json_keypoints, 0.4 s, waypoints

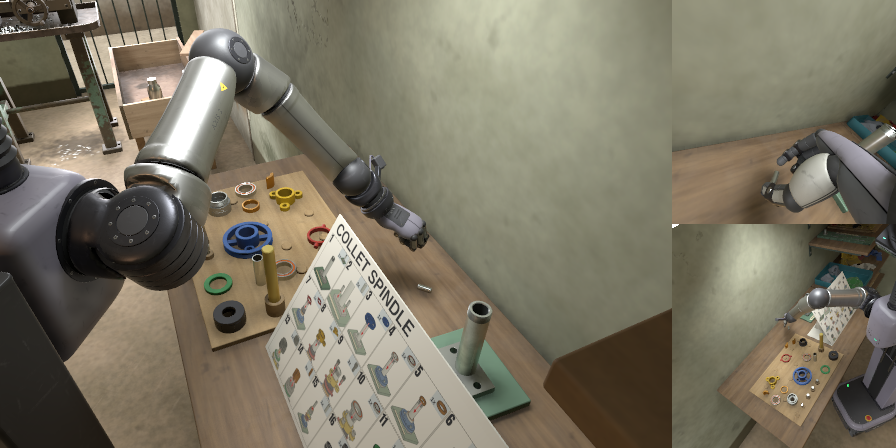R 447 -445 104, 33 -12 -94, -36 -93 0, 15, tips 12 20 104, 13 59 106, 6 37 62, -9 34 55. Base. Camera -296 -454 730, 76 17 -62, 20 -98 -1
{"arm": {"points": [407.5, -429.8, 215.9, 453.7, -428.3, 103.8, 440.9, -461.3, 103.6], "thumb": [12.4, 19.7, 104.3], "index": [13.0, 58.7, 105.6], "middle": [5.5, 36.5, 62.4], "ring": [-8.6, 33.5, 55.3]}, "base": [0.0, 0.0, 0.000]}

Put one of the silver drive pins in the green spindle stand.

{"arm": {"points": [382.8, -394.4, 200.3, 435.8, -434.2, 98.7, 407.8, -455.9, 98.8], "thumb": [12.5, 20.6, 104.4], "index": [13.2, 58.6, 106.3], "middle": [5.5, 36.5, 62.5], "ring": [-8.7, 33.5, 55.4]}, "base": [0.0, -0.6, 0.001]}
